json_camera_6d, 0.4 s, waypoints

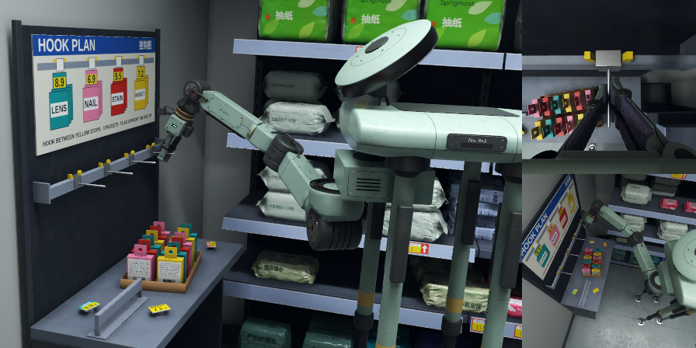R -322 -61 1904, -49 82 30, 25 -19 95, 3. Base. Camera 720, 5 -97 -23
{"arm": {"position": [-0.322, -0.061, 1.904], "rotation": [-0.835, -0.540, 0.109, 0.249, -0.195, 0.949], "gripper": 0.003}, "base": [0.000, 0.000, 0.000]}

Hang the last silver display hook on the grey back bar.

{"arm": {"position": [-0.323, -0.058, 1.904], "rotation": [-0.833, -0.542, 0.109, 0.249, -0.193, 0.949], "gripper": 0.015}, "base": [0.000, 0.000, 0.000]}
